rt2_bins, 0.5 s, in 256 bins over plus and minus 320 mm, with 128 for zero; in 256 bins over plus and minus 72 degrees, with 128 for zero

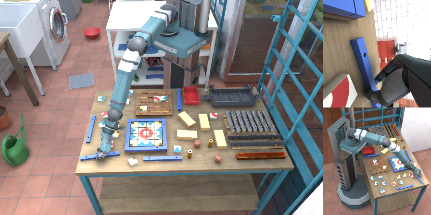R 787 190 16, 52 -35 -78, 56 83 0, 8, tips 15 27 124, 16 58 126, 7 44 65. Base. Camera 1082 927 1067, -52 -50 -70, -69 72 0

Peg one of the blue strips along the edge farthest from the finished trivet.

0 108 123 154 143 150 108 255 128 128 128 128 128 128 128 128 127 128 128 128
